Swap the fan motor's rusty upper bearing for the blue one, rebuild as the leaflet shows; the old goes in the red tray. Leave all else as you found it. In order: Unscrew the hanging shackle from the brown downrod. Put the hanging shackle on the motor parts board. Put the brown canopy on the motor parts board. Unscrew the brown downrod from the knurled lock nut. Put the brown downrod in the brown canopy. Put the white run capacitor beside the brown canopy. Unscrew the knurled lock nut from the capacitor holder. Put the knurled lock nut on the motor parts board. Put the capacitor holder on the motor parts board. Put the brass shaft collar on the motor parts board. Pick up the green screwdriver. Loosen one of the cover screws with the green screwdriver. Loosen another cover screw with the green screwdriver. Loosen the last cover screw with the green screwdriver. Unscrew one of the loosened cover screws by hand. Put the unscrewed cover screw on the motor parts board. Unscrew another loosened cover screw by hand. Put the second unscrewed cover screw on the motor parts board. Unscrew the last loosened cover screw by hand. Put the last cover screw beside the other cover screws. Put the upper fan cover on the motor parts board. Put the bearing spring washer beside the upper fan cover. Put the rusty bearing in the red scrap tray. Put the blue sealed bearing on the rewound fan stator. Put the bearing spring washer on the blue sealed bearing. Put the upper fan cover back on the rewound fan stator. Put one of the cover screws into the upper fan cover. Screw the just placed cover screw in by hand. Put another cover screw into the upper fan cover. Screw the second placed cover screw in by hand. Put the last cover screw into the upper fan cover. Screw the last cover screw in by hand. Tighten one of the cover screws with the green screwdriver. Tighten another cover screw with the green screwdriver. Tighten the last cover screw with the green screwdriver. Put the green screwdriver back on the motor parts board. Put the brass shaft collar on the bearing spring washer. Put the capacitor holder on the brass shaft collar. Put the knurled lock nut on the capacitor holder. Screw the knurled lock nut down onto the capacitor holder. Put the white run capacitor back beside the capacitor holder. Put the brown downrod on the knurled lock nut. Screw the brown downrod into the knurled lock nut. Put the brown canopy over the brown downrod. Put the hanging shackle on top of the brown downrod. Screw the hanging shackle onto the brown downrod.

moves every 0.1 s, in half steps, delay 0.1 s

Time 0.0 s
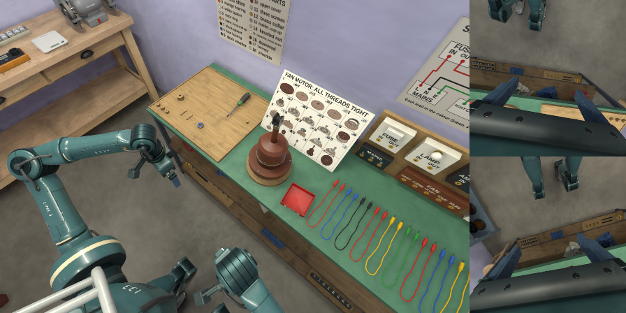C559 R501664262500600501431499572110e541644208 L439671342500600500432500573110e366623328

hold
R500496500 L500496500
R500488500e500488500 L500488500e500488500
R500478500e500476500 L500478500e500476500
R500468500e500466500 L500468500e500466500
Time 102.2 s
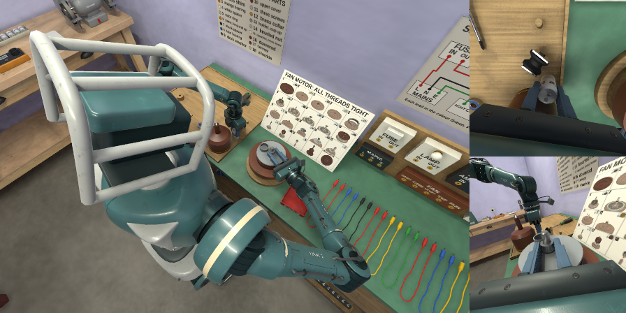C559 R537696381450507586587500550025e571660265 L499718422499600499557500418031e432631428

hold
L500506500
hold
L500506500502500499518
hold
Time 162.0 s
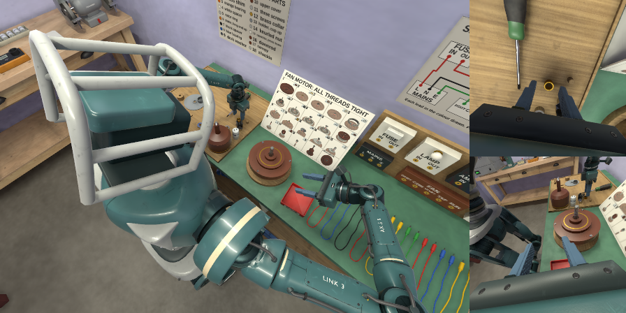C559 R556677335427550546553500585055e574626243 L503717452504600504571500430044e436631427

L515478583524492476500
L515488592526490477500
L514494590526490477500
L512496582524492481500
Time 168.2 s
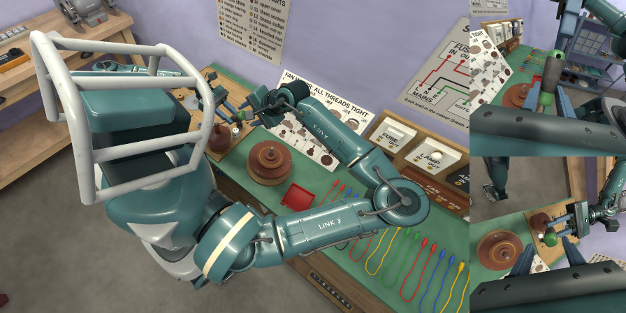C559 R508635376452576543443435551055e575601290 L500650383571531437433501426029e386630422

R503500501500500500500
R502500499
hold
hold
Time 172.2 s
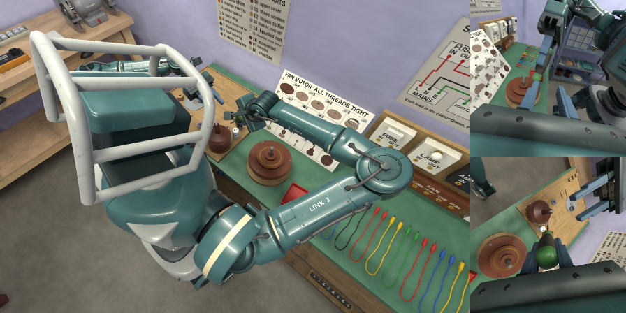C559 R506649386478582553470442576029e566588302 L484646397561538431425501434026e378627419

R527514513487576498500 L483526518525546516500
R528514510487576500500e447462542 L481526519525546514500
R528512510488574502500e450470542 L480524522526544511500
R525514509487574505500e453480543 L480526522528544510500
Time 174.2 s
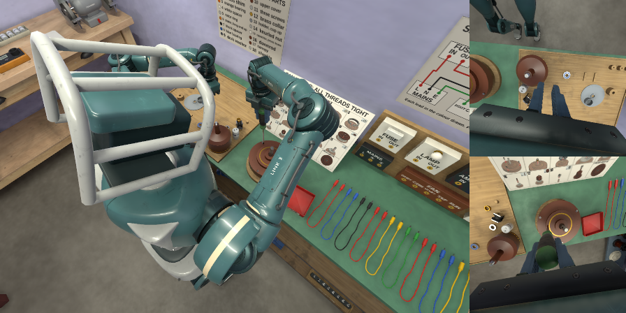C559 R527665397505600493564491424029e543590332 L469672426493600495447500585016e398624427

R516512517513572507500 L499510514508528485500
R512510514512562505500 L499506507504516491500
R509506509508544502500 L499504503
R506502506504526500500
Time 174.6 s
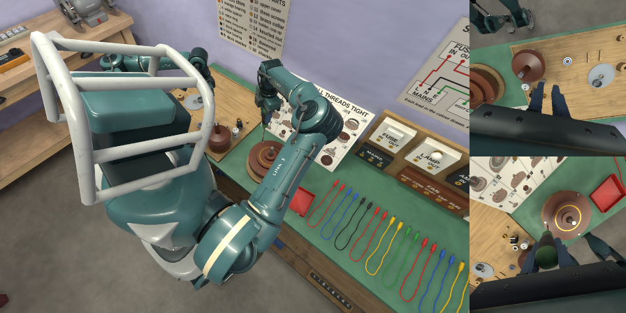C559 R529667400500600499527499404029e545590330 L468673428500600500459500591016e393625426

L500500500500500500500
R501500502500502500500 L500500500
R500500500
hold
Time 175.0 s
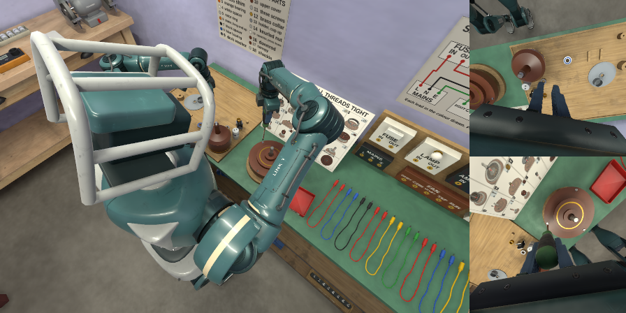C559 R530667401499600500519500402029e545590330 L468673428500600500459500591016e393625426

hold
hold
R500506500
R500512500
R500518500e497502506
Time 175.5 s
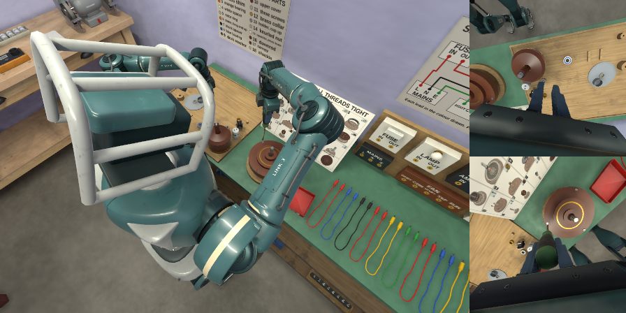C559 R530669401499600500520500402029e545591331 L468673428500600500459500591016e393625426

R500522500
R498522501
R500518500
R500518500
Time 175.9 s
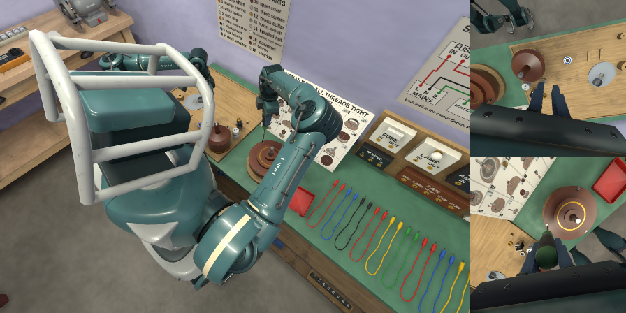C559 R530671401500600500520500402029e544591332 L468673427500600500459500591016e393624426

R500520500
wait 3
R503518501
R503514501
R504510500
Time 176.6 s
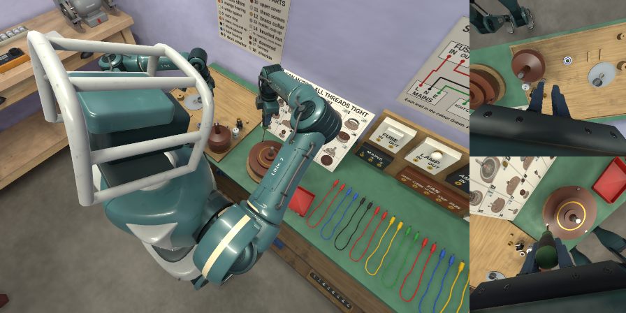C559 R530671401499600500520500402029e545592332 L468673428500600500459500591016e393624426

hold
R503508501502492499500
R503506501502456499500
R501506502500416500500
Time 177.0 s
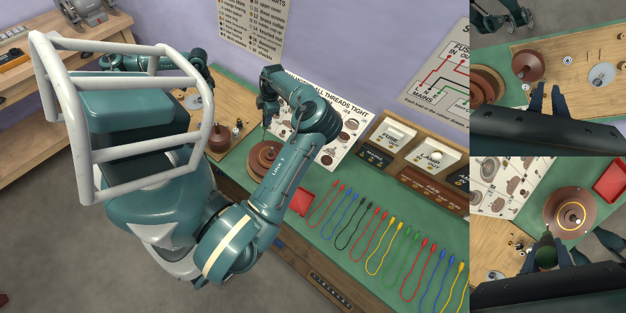C559 R530671401499600500526501403029e546592331 L468673428500600500459500591016e393624426

R499504503500398500500
R498502501500392500500
R498502501501394502500
R498502501501394502500
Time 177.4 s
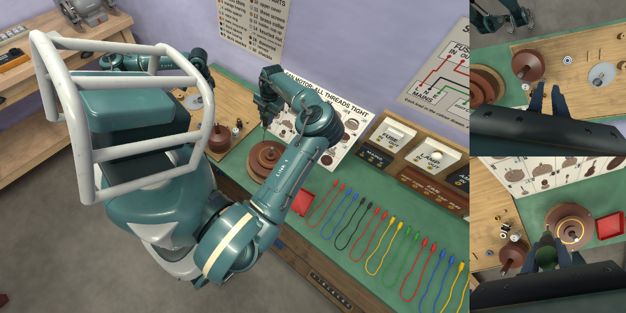C559 R530672401500600500585500447029e549597331 L468673428500600500459500591016e393624426

R498500501501392502500e509516500
R498500501500394500500
R497500499500394500500
R497502499501392502500
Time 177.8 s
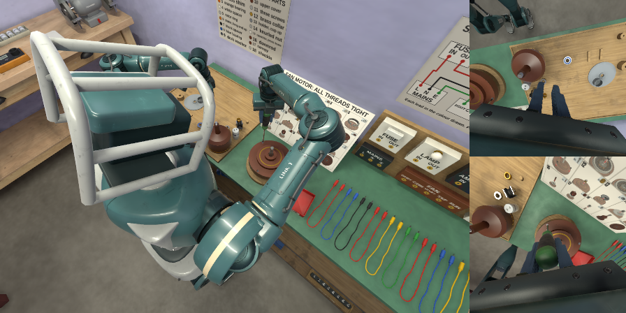C559 R530672401500600500597500523029e551601331 L468673428500600500459500591016e393624426

R497502499499394503500
R497500499499394503500
R497502499500392500500e506510499
R498502496501394502500
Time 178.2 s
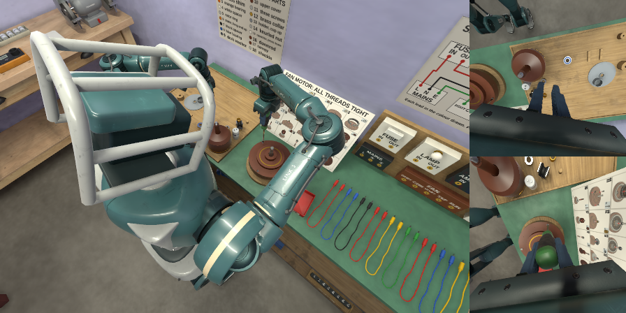C559 R529672401500600500552500586029e552604331 L468673428500600500459500591016e393624426

R498502496499392503500
R499502498498392501500
R499502498498394501500
R500502496499400503500
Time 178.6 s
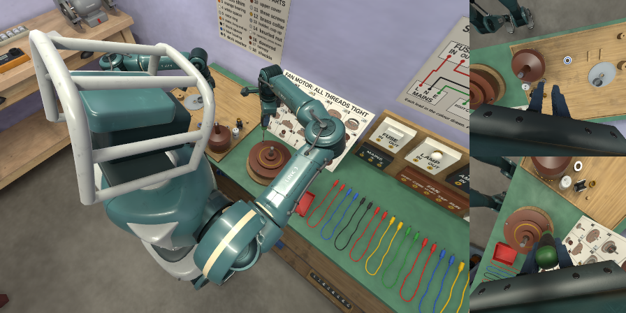C559 R529672401500600501475500597029e554607330 L468673428500600500459500591016e393624426

R501502497499436503500
hold
R499502498498496501500
hold
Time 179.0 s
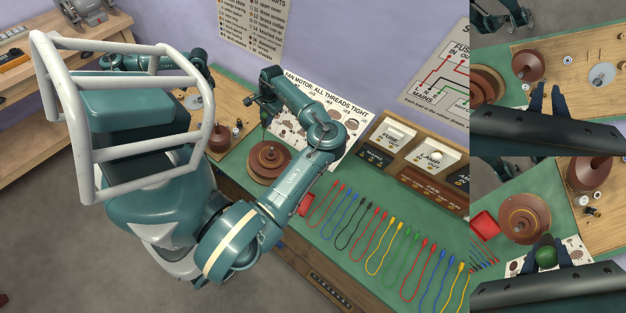C559 R529672401500600501441499581029e555608330 L468673428500600500459500591016e393624426

hold
R500492500
R500482500
R499474498
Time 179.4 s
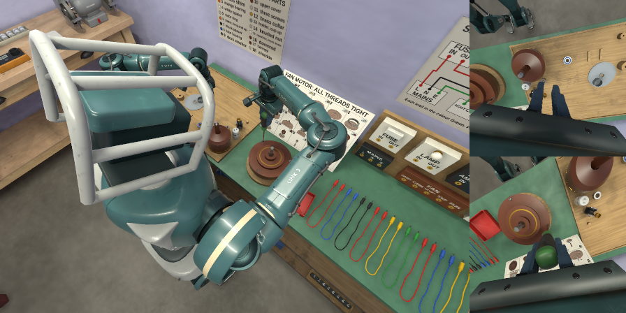C559 R529670400499600500441499580029e555607330 L468673428500600500459500591016e393624426

R499472498500504500500
R499476494500520500500e499478494
R498482488500536500500
R496484480500554500500
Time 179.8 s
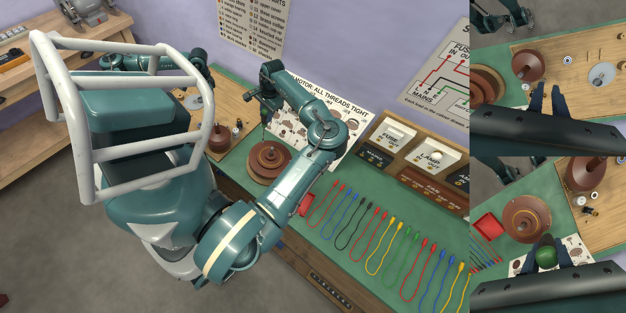C559 R529666399499600500449499586029e555604328 L468673428500600500459500591016e393624426

R496480475500570500500
R495478473499578498500
R495478473499578498500
R494480472500576500500e504468478
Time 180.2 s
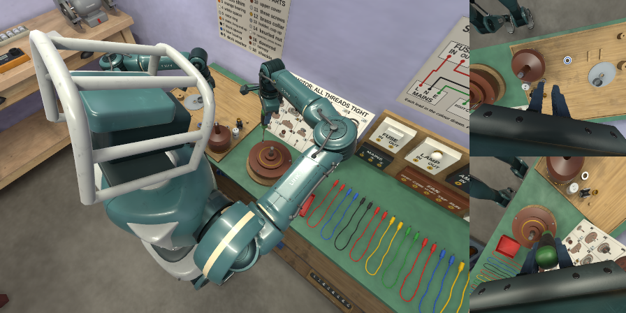C559 R528661394500600500498500600029e557598324 L468673428500600500459500591016e393624426

R496482471500576500500e503466476
R495486469500580500500e505468475
R494494467500580500500e504472478
R493498465500578500500e505474475
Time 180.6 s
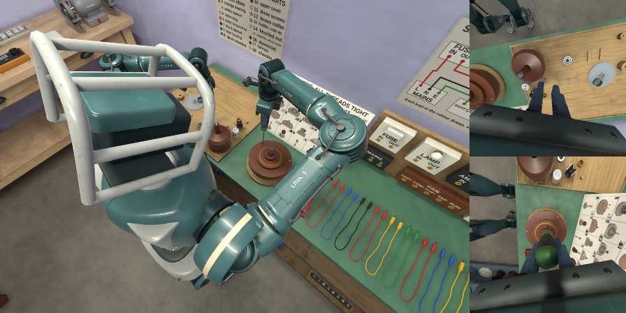C559 R527658387500600501559499581029e558591319 L468673428500600500459500591016e393624426

R493500465498576501500e503474476
R493498465498578501500
R493498465500578500500
R493502465500578500500
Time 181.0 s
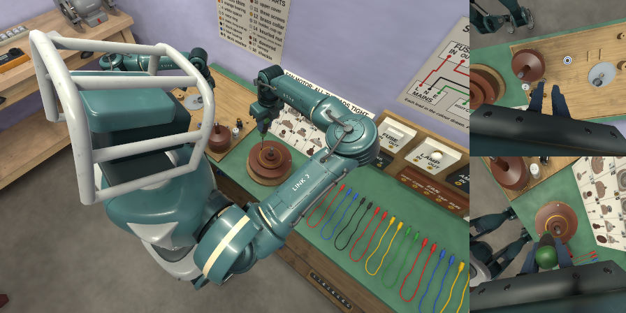C559 R525658380499600500591500542029e558586313 L468673428500600500459500591016e393624426

R494504467500578500500
R495510469500578500500
R496514471500578500500e487472484
R496518471498578501500
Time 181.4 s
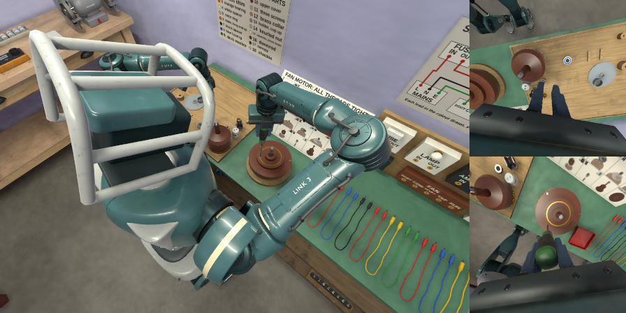C559 R524660373499600501599501485029e557580309 L468673428500600500459500591016e393624426

R494518472498578501500
R494518472499578498500
R494518472499574498500
R495514478500558500500
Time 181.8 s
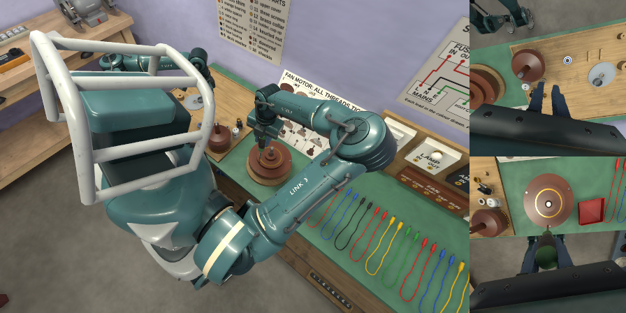C559 R523664367500600501575501434029e554575307 L468673428500600500459500591016e393624426

R497508486500538500500
R499504494500520500500
hold
hold
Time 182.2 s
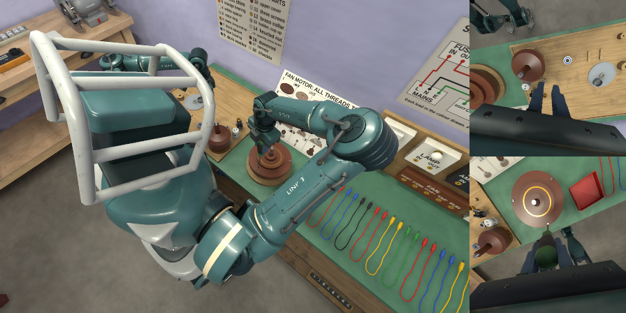C559 R522666364500600501557501418029e553574306 L468673428500600500459500591016e393624426

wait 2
R500504500
R500512500
R499520498
R498522501
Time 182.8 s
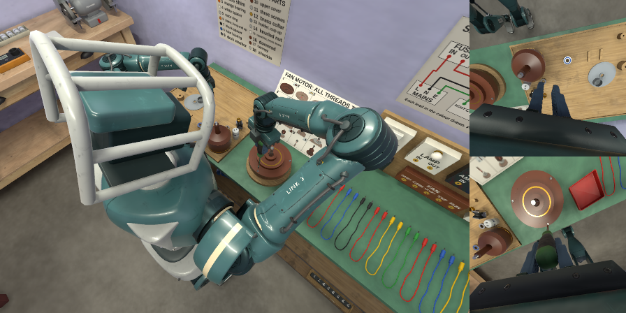C559 R522668364500600501557501418029e553574307 L468673428500600500459500591016e393624426

R500520500e495502512
R500516500
R500510500
R500506500498492501500
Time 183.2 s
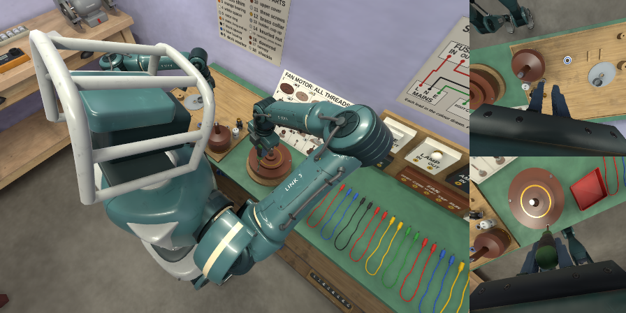C559 R522672364500600501557501418029e552575309 L468673428500600500459500591016e393624426

R498502501500456500500
R498502501500416500500
R498502501501398502500
R498502501501392502500
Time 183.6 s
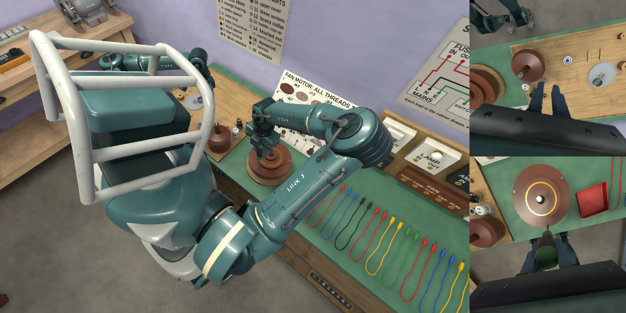C559 R522672365500600500590500456029e557580309 L468673428500600500459500591016e393624426

R498502501501392502500e523528497
R498502501501390502500
R497502499501392502500
R497502499501392502500
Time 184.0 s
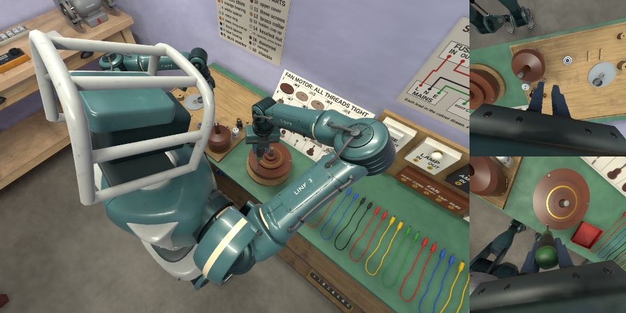C559 R522672365500600500597500524029e561586309 L468673428500600500459500591016e393624426

R497502499501392502500e517526498
R499502498501392502500
R499502498501394502500
R499502498499390503500
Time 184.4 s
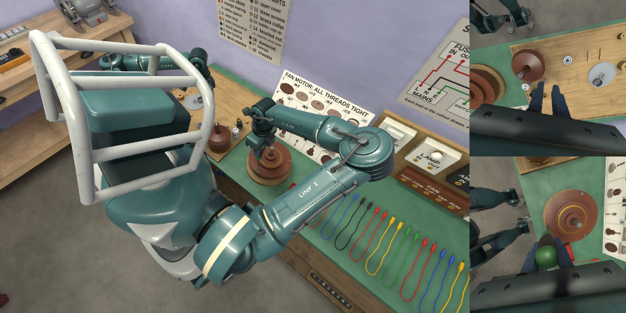C559 R521672364500600501552499586029e565591308 L468673428500600500459500591016e393624426

R499502498498392501500e511522499
R498502496501392502500
R500502496501394502500
R501502497498392501500e511522499
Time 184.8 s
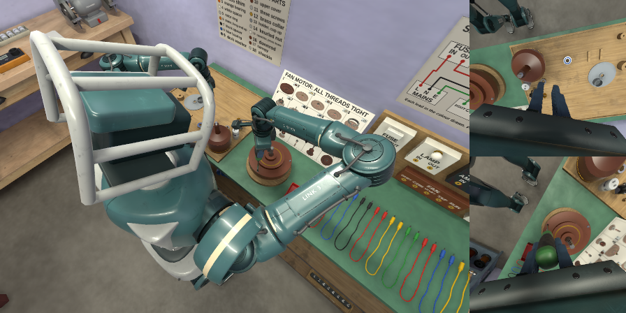C559 R521672364500600501475499597029e567596308 L468673428500600500459500591016e393624426

R501502497498392501500
R501502497498402501500e508516498
R501502497498438501500
R502502499498476501500
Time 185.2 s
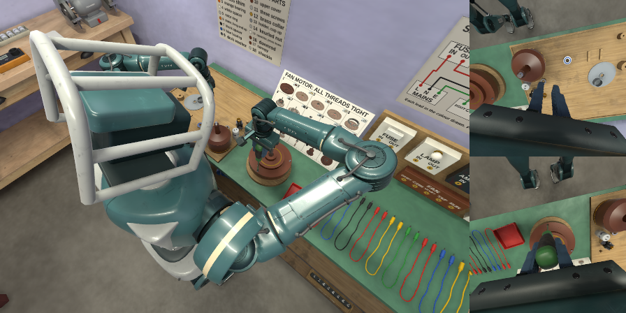C559 R522672364500600501415499552029e569599307 L468673428500600500459500591016e393624426

hold
hold
R499494498
R499484498
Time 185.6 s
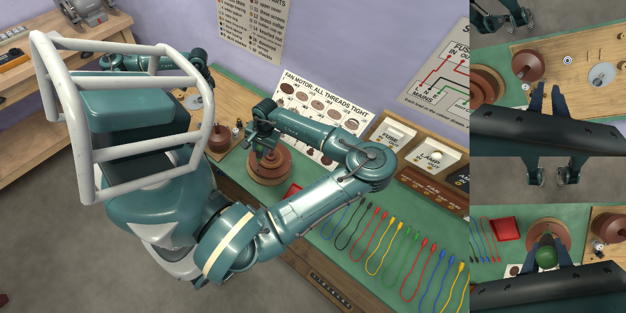C559 R522672364500600501414499551029e569599307 L468674428500600500459500591016e393624426

R499474498
R501472502500504500500
R506478503500520500500
R511484503500538500500
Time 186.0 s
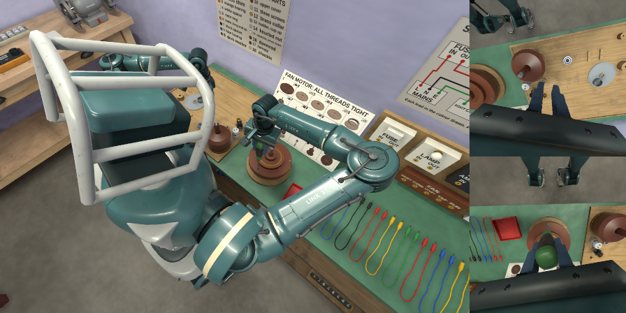C559 R522666364500600500417499556029e568597306 L468673428500600500459500591016e393624426

R516486505500556500500e497482490
R522484507500572500500e494478489
R523484508500578500500e494478489
R523484508500578500500
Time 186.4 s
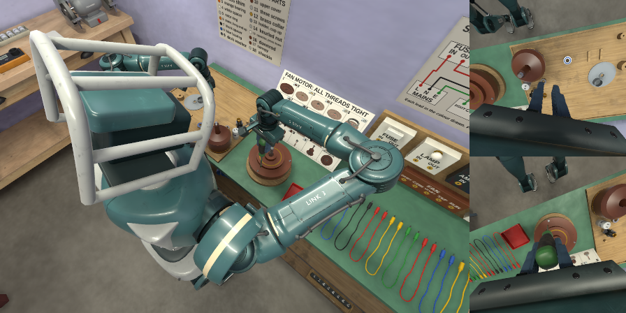C559 R526664365499600500447499585029e568593304 L468673428500600500459500591016e393624426

R523482508500578500500
R523484506499578498500
R524484507499578498500
R523486508500580500500e492478493
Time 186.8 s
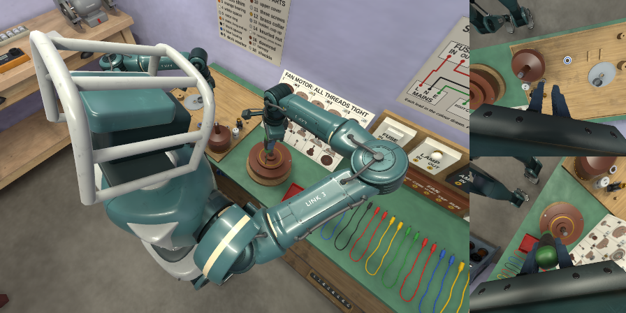C559 R531660366500600500503500600029e567590302 L468673428500600500459500591016e393624426

R524492507500578500500e492478493
R525494509500578500500
R527498508499580498500
R527500508499578498500
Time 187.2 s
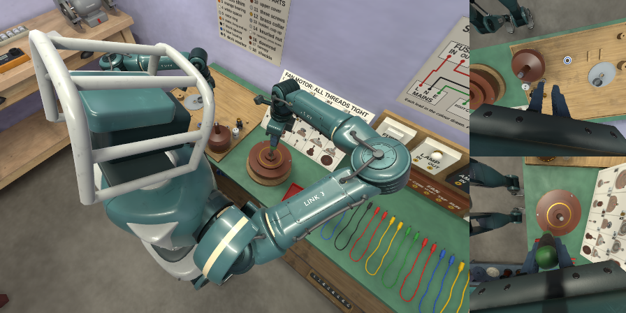C559 R536658368499600500558500581029e565586301 L468673428500600500459500591016e393624426

R527500508500578500500
R528500510502578499500e490486498
R528498510500578500500e487482500
R527498508499578498500
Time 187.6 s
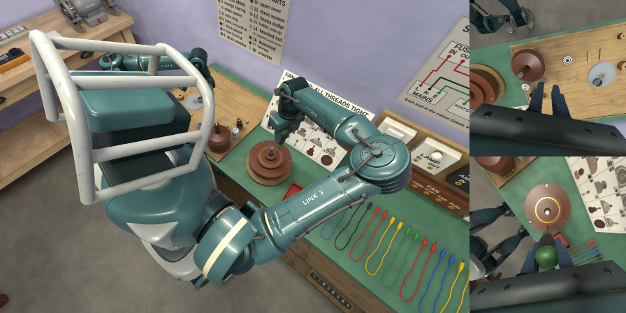C559 R543659370499600500596501529029e564584301 L468673428500600500459500591016e393625426

R527500508499578498500
R525504509500578500500
R525508509500578500500
R524512507500578500500
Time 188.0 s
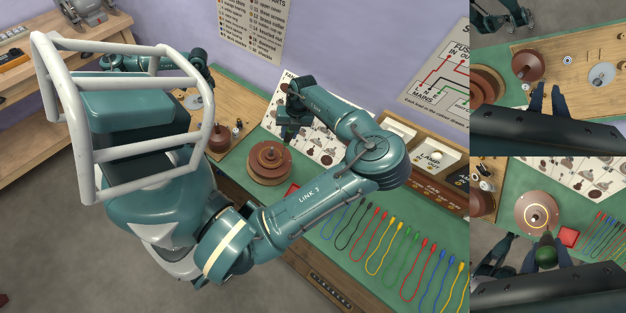C559 R548659372499600500598501478029e562582302 L468673428500600500459500591016e393624426

R523512508499578498500e503508505
R523514508499578498500e512518505
R523516508500580500500e511518503
R522516507500578500500e511518503
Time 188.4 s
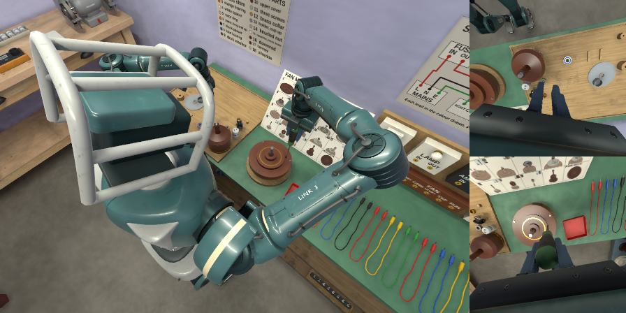C559 R553663374499600500563501422029e563585303 L468673428500600500459500591016e393624426

R522516507499576498500e509520504
R522514507499574498500
R518512504500560500500e505512504
R511506503500540500500e509514500
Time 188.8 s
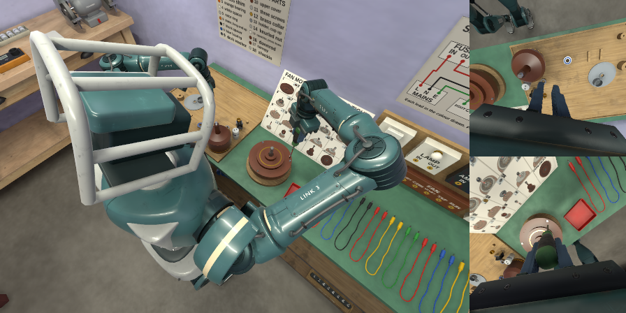C559 R558666375500600500516500401029e565588304 L468673428500600500459500591016e393624426

R505504502500520500500e508512498
hold
hold
hold
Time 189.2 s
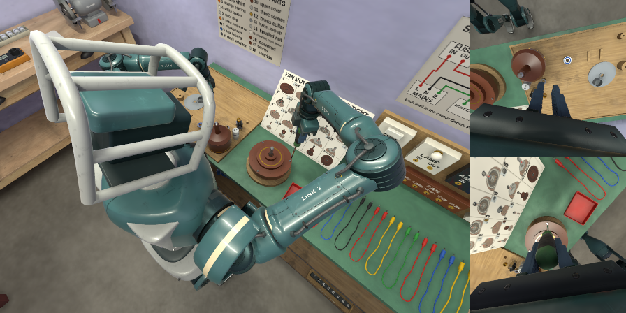C559 R558666376499600500507500400029e566589304 L468673428500600500459500591016e393624426

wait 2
R500504500
R500510500
R498518501
R497522499
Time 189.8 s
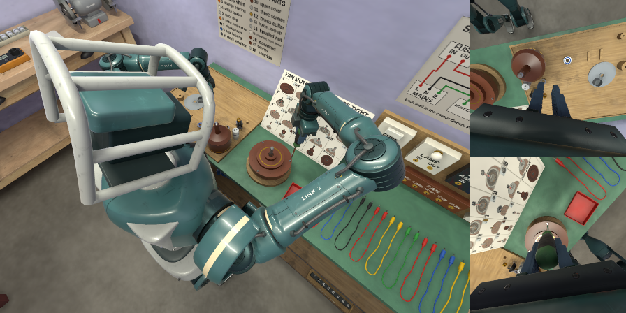C559 R558668376499600500507500400029e566590305 L468673428500600500459500591016e393624426

R499520498
R500516500
R500510500
R500508500500492500500
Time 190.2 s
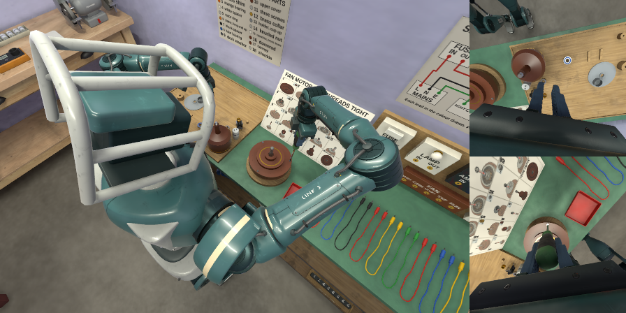C559 R558672376500600500507500400029e566592305 L468673428500600500459500591016e393624426

R500506500501456502500
R500506500501416502500
R498506501501396502500
R498506501501392502500
